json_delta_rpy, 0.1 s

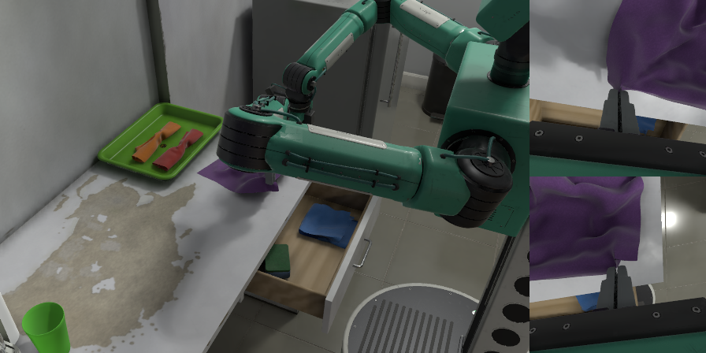R 536 -128 820, 0 -1 -100, -2 -100 1, 2. L 539 54 821, 0 0 -100, 0 -100 0, 2. Base. Camera 124 1059 1692, 31 -72 -62, -92 -40 1

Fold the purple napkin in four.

{"right": {"position": {"x": 3.0, "y": 1.0, "z": 14.5}, "grip": 0.03}, "left": {"position": {"x": 2.7, "y": 0.4, "z": 15.3}, "grip": 0.03}}
